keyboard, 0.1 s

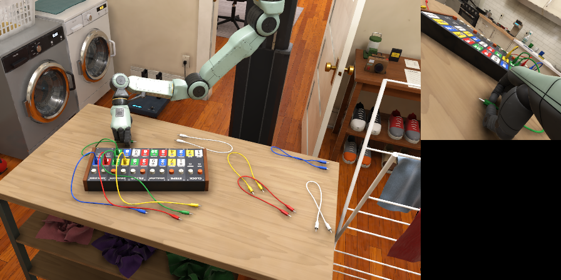R -288 993 1256, 9 99 -12, 7 -13 -99, 0, tips 22 43 127, 25 66 130, 8 54 76, -14 51 67. Base. Camera 993, 4 60 80, 100 -6 0

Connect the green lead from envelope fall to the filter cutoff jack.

> a1 r17 s3 thumb 0 1 0 index 0 -2 0
